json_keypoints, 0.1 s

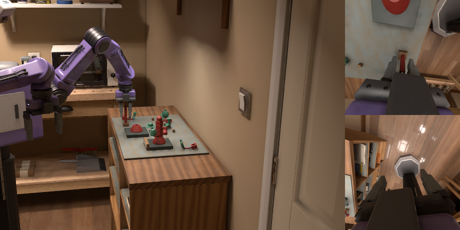R 422 33 214, 0 0 -100, 0 -100 0, 94. L 26 654 71, 0 0 -100, -52 -86 0, 32. Camera 1725 -575 696, -71 64 -29, 67 74 2
{"right": {"points": [422.2, 32.7, 334.2, 422.0, 89.8, 214.3, 422.1, -24.2, 214.2]}, "left": {"points": [26.0, 653.5, 190.7, 12.5, 631.3, 70.7, 39.4, 675.8, 70.7]}}

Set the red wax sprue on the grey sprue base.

{"right": {"points": [422.2, 32.7, 334.3, 422.0, 89.8, 214.3, 422.1, -24.2, 214.3]}, "left": {"points": [26.0, 653.7, 191.5, 19.0, 642.2, 71.5, 32.9, 665.3, 71.5]}}
